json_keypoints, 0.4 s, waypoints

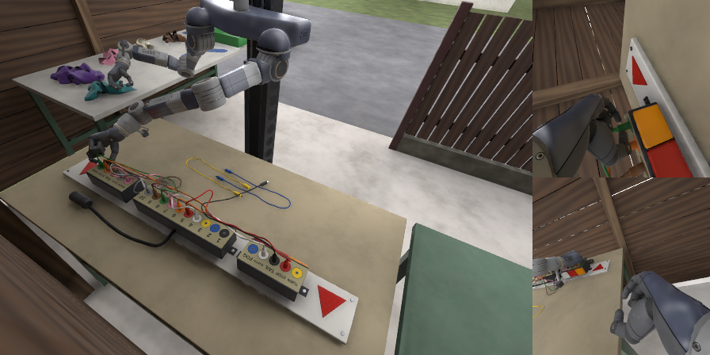R 398 -431 921, 8 82 -57, 100 -9 0, 11, tips 18 28 106, 18 65 108, 7 43 75, -10 41 66, -22 39 59. L 716 -50 868, 69 50 -52, -58 81 1, 9, tips 18 -30 106, 17 -65 108, 6 -44 65, -10 -43 57, -22 -41 51. Base. Camera 866 806 1482, -58 -43 -70, -64 77 6
{"right": {"points": [388.5, -529.1, 989.8, 382.3, -429.7, 921.0, 413.1, -432.6, 921.0], "thumb": [17.8, 28.4, 105.8], "index": [17.5, 65.5, 107.5], "middle": [6.6, 43.3, 74.6], "ring": [-9.9, 40.6, 66.0], "little": [-21.9, 39.1, 59.1]}, "left": {"points": [632.5, -110.1, 929.7, 707.1, -37.7, 867.9, 724.0, -61.4, 867.6], "thumb": [17.8, -30.2, 106.0], "index": [17.4, -64.6, 108.3], "middle": [6.4, -44.0, 64.5], "ring": [-10.1, -42.5, 57.0], "little": [-22.1, -41.0, 51.4]}, "base": [0.0, 0.0, 0.000]}

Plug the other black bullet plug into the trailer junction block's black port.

{"right": {"points": [389.4, -528.6, 990.4, 382.2, -430.0, 920.7, 413.4, -432.5, 920.8], "thumb": [17.7, 28.3, 105.8], "index": [17.5, 65.4, 107.5], "middle": [6.6, 43.3, 74.8], "ring": [-9.9, 40.7, 65.8], "little": [-21.7, 39.1, 59.1]}, "left": {"points": [629.7, -111.2, 932.6, 703.4, -38.0, 870.4, 721.9, -63.6, 870.3], "thumb": [17.8, -28.2, 106.3], "index": [17.3, -65.1, 107.9], "middle": [6.4, -43.2, 73.9], "ring": [-10.1, -39.7, 64.0], "little": [-20.9, -38.8, 58.8]}, "base": [-0.5, 0.3, 0.001]}
